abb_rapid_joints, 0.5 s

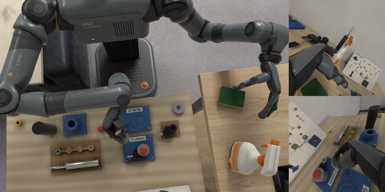R joints 84 43 -81 119 -136 100 10, 499 -12 96, 67 39 -63, 26 -92 -29, 0, tips 16 39 123, 24 56 124, 6 44 65, -13 41 58. L joints -2 28 54 135 78 -82 60, 445 426 286, 53 -79 -33, -83 -56 0, 96, tips 17 13 122, 29 -106 124, 6 -107 125, -18 -107 121. Torso joints 546. Camera 539 76 1013, -20 2 -98, 12 99 0
T_ROB_R: MoveAbsJ [83.6,42.7,-80.6,119.2,-136.3,100.3,10.0], vmax, fine, tool0;
T_ROB_R: g_MoveTo 0.0;
T_ROB_R: Set_thumb [16.0,38.9,123.0];
T_ROB_R: Set_index [24.3,55.7,124.0];
T_ROB_R: Set_middle [5.6,44.1,65.0];
T_ROB_R: Set_ring [-13.4,41.3,57.7];
T_ROB_L: MoveAbsJ [-2.2,27.9,54.0,134.9,77.7,-82.5,59.9], vmax, fine, tool0;
T_ROB_L: g_MoveTo 96.0;
T_ROB_L: Set_thumb [16.8,12.6,122.0];
T_ROB_L: Set_index [29.1,-105.9,123.5];
T_ROB_L: Set_middle [5.6,-106.9,124.6];
T_ROB_L: Set_ring [-18.0,-107.0,121.0];
Set_torso [546.4];

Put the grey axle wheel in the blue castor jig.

T_ROB_R: MoveAbsJ [91.8,29.4,-87.8,119.2,-133.1,99.7,18.9], vmax, fine, tool0;
T_ROB_R: Set_thumb [18.9,47.8,120.3];
T_ROB_R: Set_index [23.5,48.1,121.6];
T_ROB_R: Set_middle [5.6,45.0,64.0];
T_ROB_R: Set_ring [-13.4,42.1,56.7];
T_ROB_L: MoveAbsJ [-2.0,28.4,54.1,134.9,77.8,-82.6,60.4], vmax, fine, tool0;
Set_torso [543.3];
